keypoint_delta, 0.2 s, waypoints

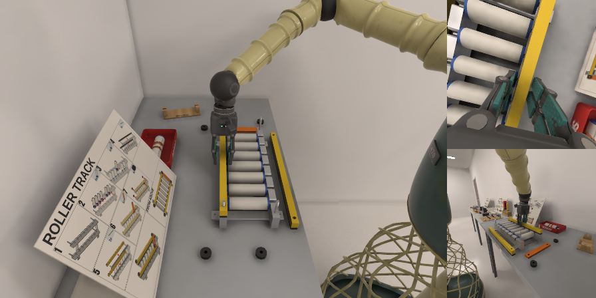R 8 587 682, -1 98 -21, -100 -1 -1, 34. Base. Camera 665, 1 63 77, 100 -2 0

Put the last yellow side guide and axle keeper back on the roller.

R500500500 B500500500
